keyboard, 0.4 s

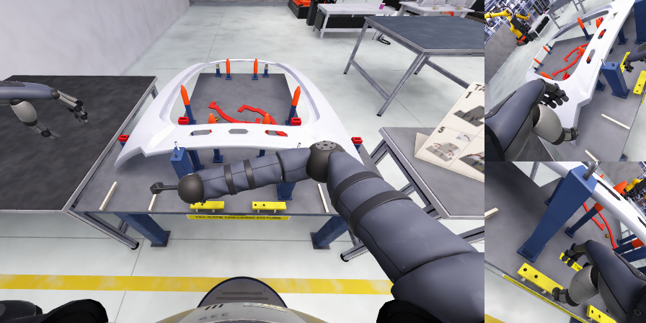R -135 559 324, 0 100 -1, -3 1 100, 53, tips 15 14 124, 23 84 125, 6 81 125, -10 40 65, -21 39 60. L -439 286 353, 5 100 7, -57 8 -82, 52, tips 15 -13 124, 21 -80 126, 4 -81 125, -12 -81 122, -27 -83 109. Base. Head 0 50. Camera 687, 0 77 64, 100 0 0

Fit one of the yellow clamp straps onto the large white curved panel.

R> a18 f47 e1 x1 thumb 0 -5 1 index 0 -7 0 middle 0 1 1 ring 0 0 1 L> x1
